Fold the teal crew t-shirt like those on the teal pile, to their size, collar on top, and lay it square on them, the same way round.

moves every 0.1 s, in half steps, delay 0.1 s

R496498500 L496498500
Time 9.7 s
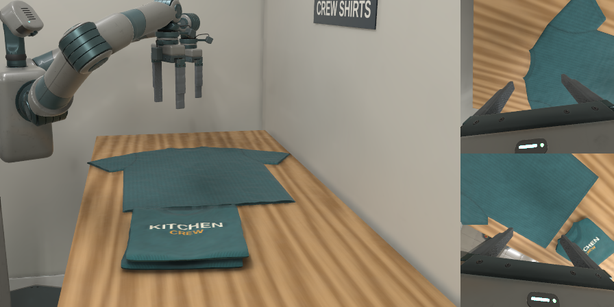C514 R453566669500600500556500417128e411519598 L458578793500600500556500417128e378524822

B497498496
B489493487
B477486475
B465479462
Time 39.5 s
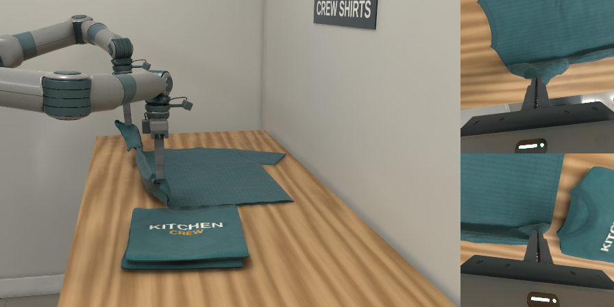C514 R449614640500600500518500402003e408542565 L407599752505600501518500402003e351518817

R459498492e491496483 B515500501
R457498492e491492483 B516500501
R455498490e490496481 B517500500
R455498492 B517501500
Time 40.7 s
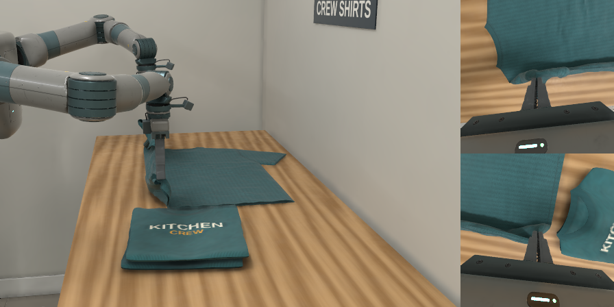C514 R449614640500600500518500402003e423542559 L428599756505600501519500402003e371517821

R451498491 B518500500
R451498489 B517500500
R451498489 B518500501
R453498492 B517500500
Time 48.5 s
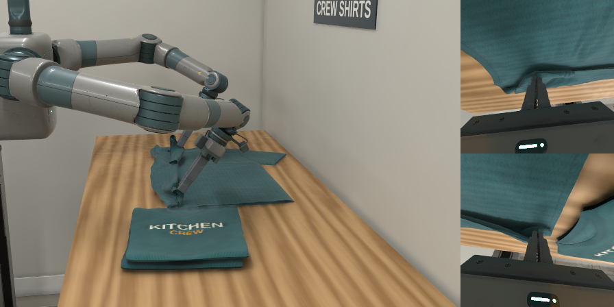C514 R463624643441580489518500402003e457553580 L452621763449585490518500402003e417536811

R514508503496500516500e521498554 L553516509499500514500
R512506501497500514500e518498548 L547514509499500512500
R512506501497500512500e516498546 L541512508499500510500
R508502501497500508500e511500533 L528510505
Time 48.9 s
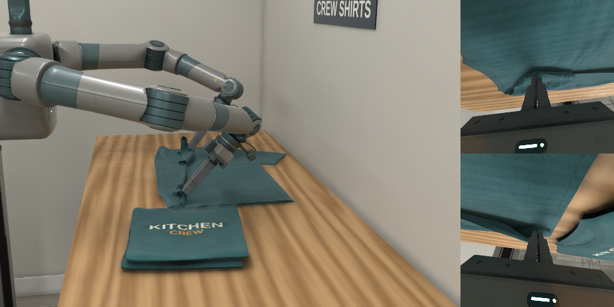C514 R466626644433574487519500402003e459553587 L461624764442580489519500402003e424542801

Re508504525
L504500500
hold
hold
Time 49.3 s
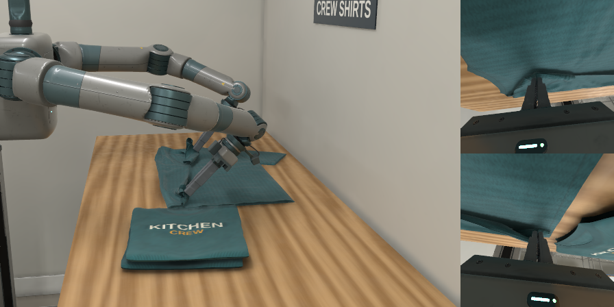C514 R467626644431571487518500402003e460553590 L465625765439579488519500402003e428544796

hold
hold
R498500500500500502500
hold
R492496499502500498500 L486488499
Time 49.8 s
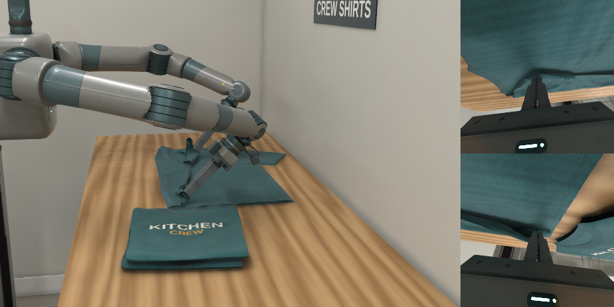C514 R467626644431571487519500402003e460553591 L465625765439579488519500402003e428544796

R486492497503500494500 L472476495500500496500
R480486496503500490500 L454460494501500494500
R474484494503500488500 L441450490501500490500
R470484495501500488500 L429448487501500490500
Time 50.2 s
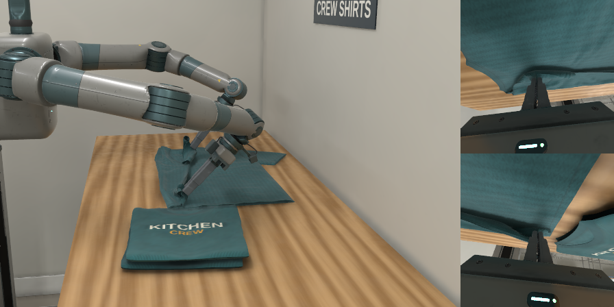C514 R465625644433573487519500402003e460552588 L461622764441580489518500402003e425542799

R469484493503500486500 L421448486503500490500e450454562
R466484495503500486500 L415452484503500490500e446452559
R465484493504500484500e486474458 L409456483503500488500
R461488492504500484500 L401466483501500488500
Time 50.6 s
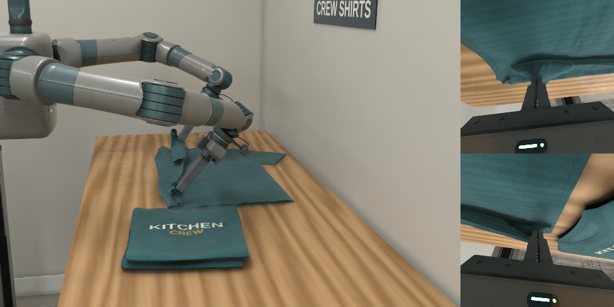C514 R461623643438578488519500402003e458549582 L450614762446584491518501402003e417534810

R459488492504500482500 L395476482501500488500
R459490492504500482500 L389488479501500490500
R457492492504500480500 L384498477501500490500e443490547
R457496492504500480500 L382508477501500492500
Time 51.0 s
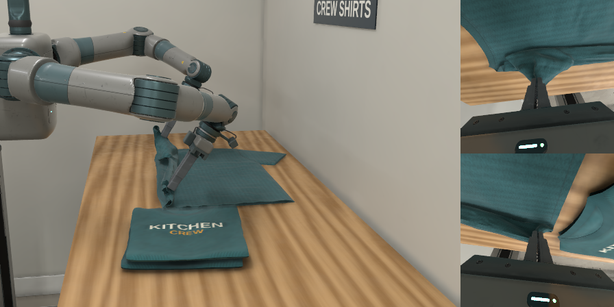C514 R455622642446583490519500402003e455546575 L434611760452587492518501402003e407529819

R457498492506500480500 L378516476501500492500
R457502492504500480500 L380520477501500492500
R457504492504500482500 L380524477501500492500e452510536
R457506492504500482500 L386526477e461514528
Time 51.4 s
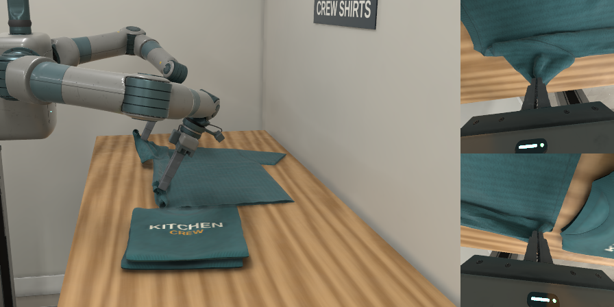C514 R449622640455589492519500402003e452544568 L416614756456590493518501402003e398529826

R457508492504500482500 L392528478e472516519
R461512492504500482500 L400530478e478522516
R461512492504500484500 L405534481500500500500e485524511
R465514493503500486500 L411536482
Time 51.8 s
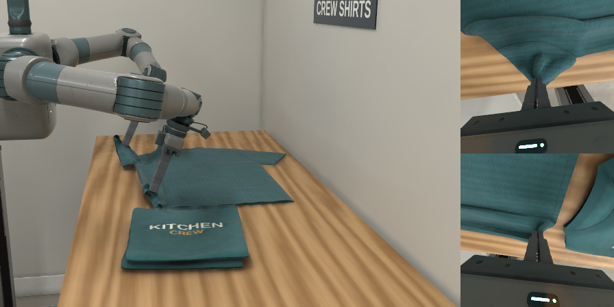C514 R442623639464593493519500402003e449543563 L400618753458591493518501402003e393531830

R467514493503500486500 L419536484
R470514495503500486500 L427536485
R472512495503500488500 L435534486
R478508496 L451526489
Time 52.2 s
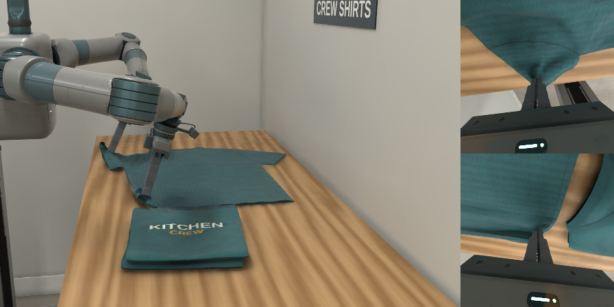C514 R438626638471596495519500402003e446544560 L388624750458591493518501402003e391536832

hold
R492502499500500498500
hold
hold
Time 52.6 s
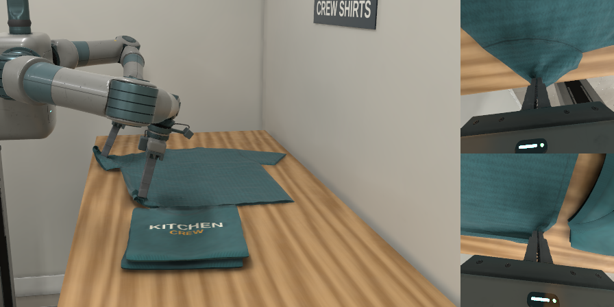C514 R436627638473596496519501402003e445545558 L383627749458591493518500402003e390539832

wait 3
R504496500500500502500 L512494501
R508494501499500506500 L526488504
R514490501497500510500 L543482508500500502500
R516488502497500512500 L551480511e508476497
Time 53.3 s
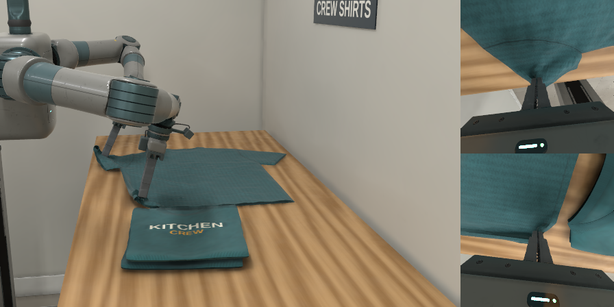C514 R436626638473596495519501402003e445545559 L385626750458591493518500402003e391538832

R520488504497500512500 L559478512e511478495
R520490504497500514500 L565478512498498502500e513480489
R522490502496500516500 L571480513e515482489
R524490504496500518500 L575484515498500504500
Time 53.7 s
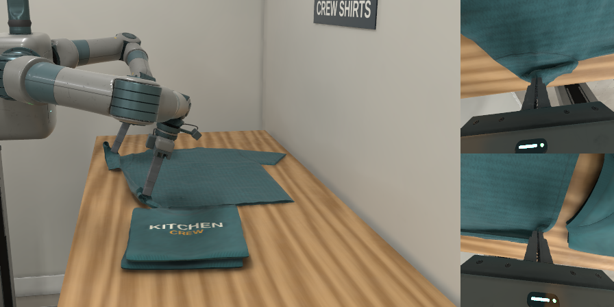C514 R439625639466594494519500402003e447544561 L393623751457590492518500402003e392535831

R526490504496500518500 L581488518500500504500
R526492504496500518500 L585494518499500506500
R528494505496500518500 L589496518499500508500
R528494505494500520500 L591498519497500510500e545502468
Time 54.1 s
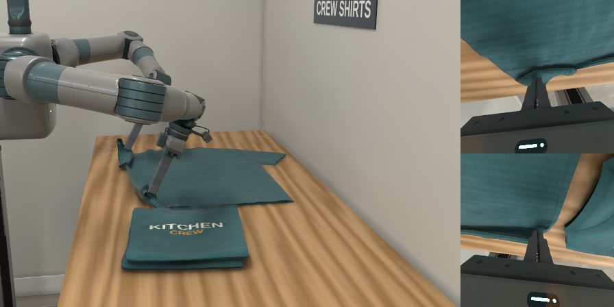C514 R443624639458590492519500402003e449545564 L405621754455589491519500402003e395534829

R528496505494500520500 L593498519497500512500
R528498505496500522500e524508544 L593498519497500512500
R528500505496500522500 L593498519499500512500
R529502507496500520500 L593498519499500512500
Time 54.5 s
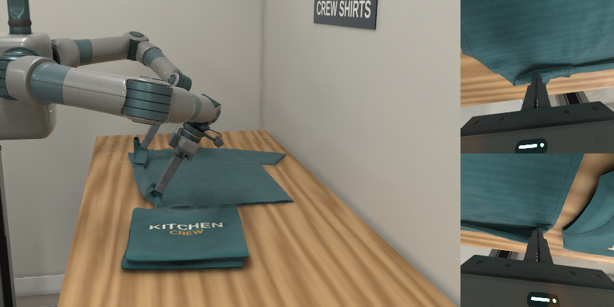C514 R448623640448585490519499402003e452546570 L420621757449585490519499402003e402534824

R529502507496500520500 L591500519499500512500
R527506507496500520500 L589502518499500512500
R526506504496500520500 L585506518499500510500e560518443
R526508504496500518500 L581510516499500510500e560522441
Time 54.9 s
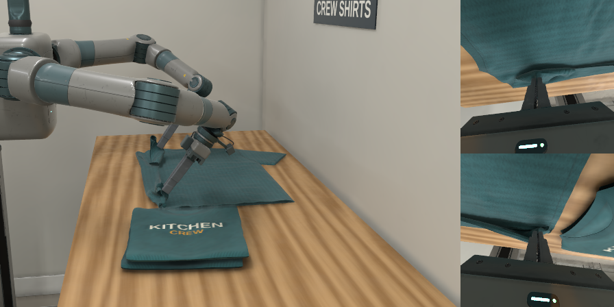C514 R452624641439578488518500402003e455548576 L434621760443582489519500402003e410537818

R524510504496500516500 L577514515499500510500
R522510504496500516500 L573518513497500510500
R520510504496500516500 L567520512497500508500
R520510504497500514500 L561522512499500508500
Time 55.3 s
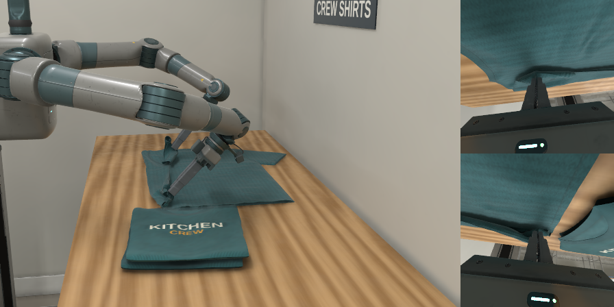C514 R456625642432572487518500402003e458551582 L447623762438578488519500402003e418540809

R518512504497500512500 L555520511499500506500
R514510503499498510500 L547518511499502506500
R510506501499498508500 L531512507
R504502500
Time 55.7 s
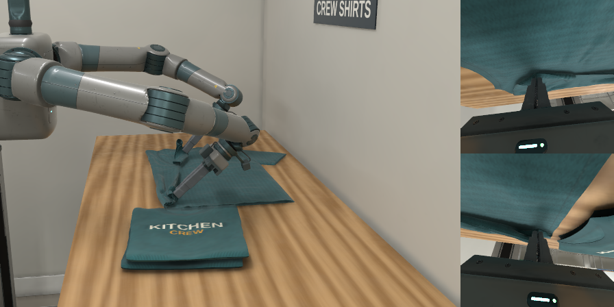C514 R460627642427566486518500402003e459554588 L456627764435575487519499402003e424545801

hold
hold
hold
hold
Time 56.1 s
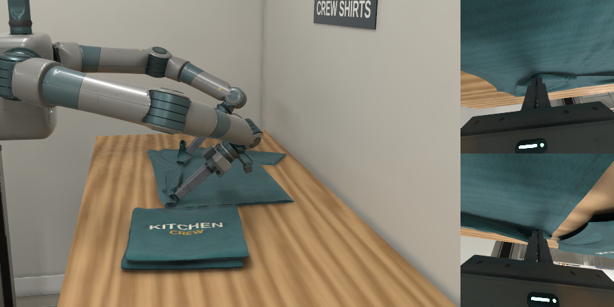C514 R460628643425565485519500402003e460555590 L458628765434574487518499402003e426547798

hold
hold
R502500500500502504500e506498519 L504500500500498502500
R506504501497502506500e507498527 L510502501500498504500
R512506501497502510500e510500539 L518506504499500506500
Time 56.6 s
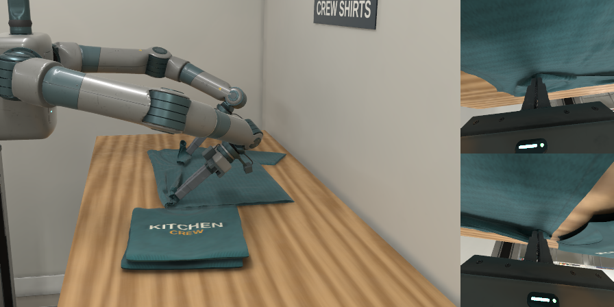C514 R460628643425564486519500402003e460555590 L459628765434574487519499402003e426547798

R516508502497500512500e511506549 L520510504501500506500
R518506502497500512500 L520510504501500506500
R514506501497500510500 L518508504501500506500
hold
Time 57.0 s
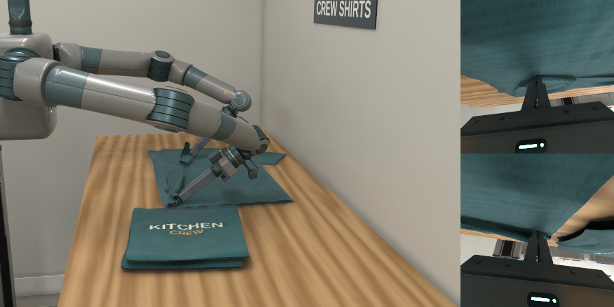C514 R463629643421559485518500402003e461555595 L462629765432572487519500402003e429550793

R502502500
L500500500
hold
hold
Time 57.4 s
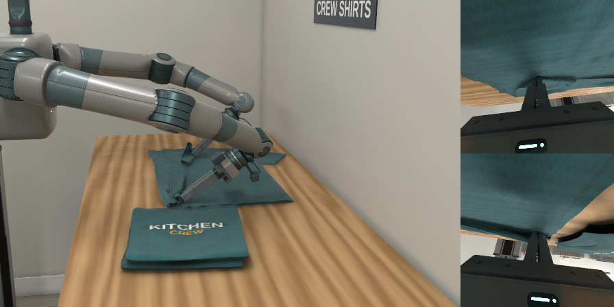C514 R464630643420558485518499402003e462557598 L463630766430571487519501402003e431552789

hold
R500498500500500500510 L498498500500500500510
R500498500502500502518 L498498500498500500518
R502498502
R502498502502500502509 L500498500498500500509
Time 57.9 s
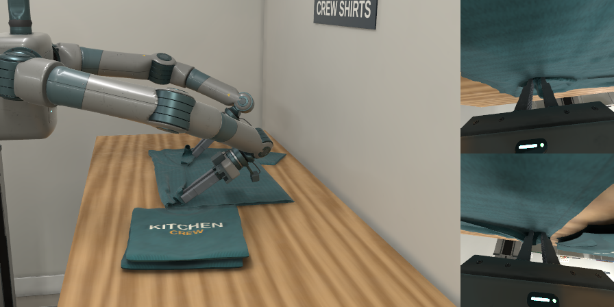C514 R464630643420557485518500402021e462557598 L463630766430571487519501402021e431552789

R504498502 L502496500
R504496502 L504496500500500498500
R512494501500498496500 L510494501500500496500
R518492504501498492504 L516490504501500492504
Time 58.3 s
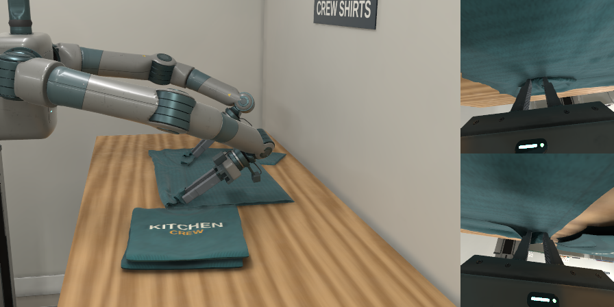C514 R465630643419557485518500402030e462557600 L464630766430570486519500402030e431552788

R530488505501500488500 L526484504503500488500
R537484508503500486500 L533480507503500486500
R545478508504500482500 L539476508504500482500
R549474511504500478500 L541472508504500480500
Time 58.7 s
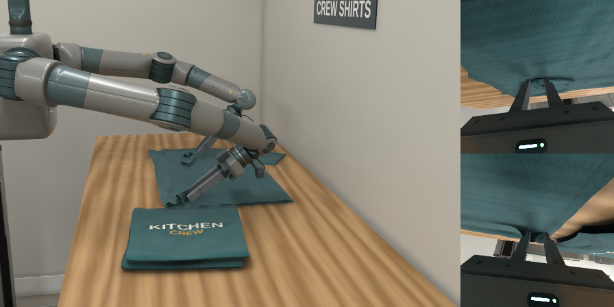C514 R469629644422560485518500402034e463556601 L468628766434574487519500402034e432550788

R549470511504500474500 L541466508504500474500
R549466509505500468500 L541462508505500468500e494448522
R551460509507500467500 L541458508505500464500
R553454509507500465500 L543452508507500465500
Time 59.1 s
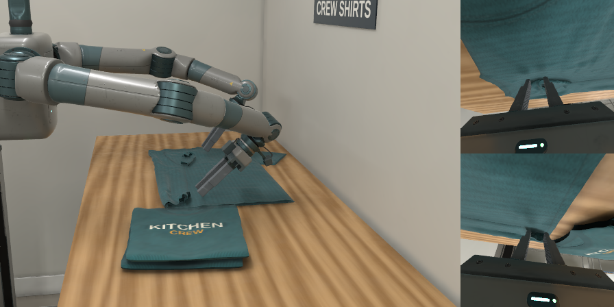C514 R477625646430570487519500402034e463550600 L474624768443581489519500402034e431545790

R555448509508500463500 L545450508507500465500
R557442511508500463500 L547446509507500465500
R561436512508500463500 L549440509506500462500
R559436512507500467500 L547440509505500464500
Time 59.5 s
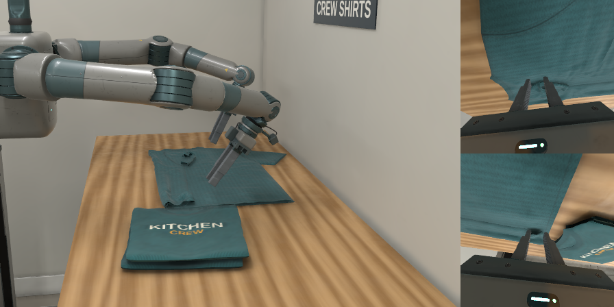C514 R485618647444582490519500402034e463541596 L482617769459591492519500402034e428535795

R543450508504500474500 L533452507504500474500
L520472504
hold
R504496500 L502496500
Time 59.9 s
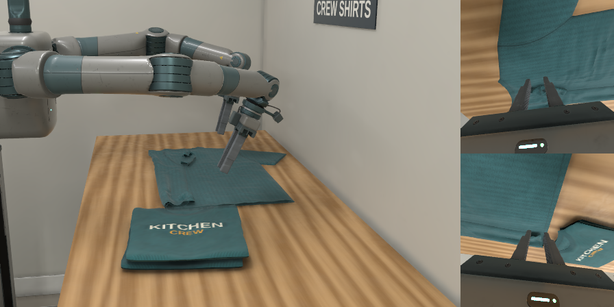C514 R493610649457590492519500402034e462534594 L488609770474596495519500402034e425528799

L498498500500500498500
R498498500
hold
hold
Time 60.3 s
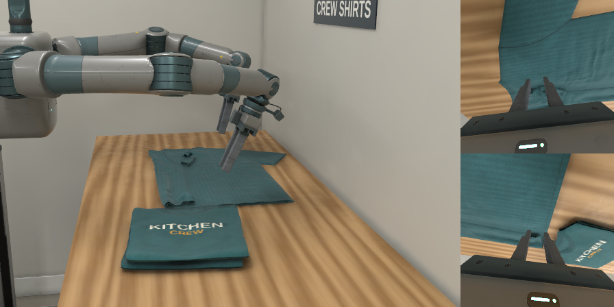C514 R494609649458590492519500402034e462534594 L488609770475597495519500402034e425528800

hold
hold
R512498501500500496500 L512498501501500494500
R528498503501500492500 L526498502503500488500
R544500504503500488500 L542498504504500480500
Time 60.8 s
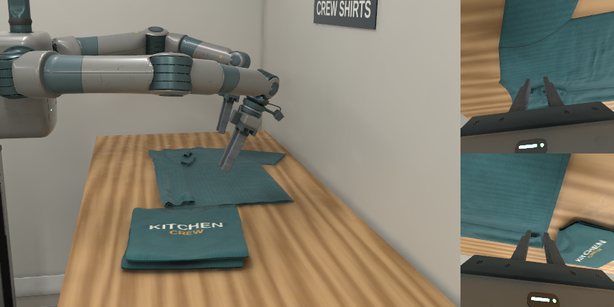C514 R494609649458591492519500402034e462534594 L488609770475597495519500402034e425528800

R556500505503500486500 L550500507504500476500
R562502506504500484500 L560500508505500472500
R568504506504500482500 L565502510505500468500
R572506507502502478500 L573502511507500467500
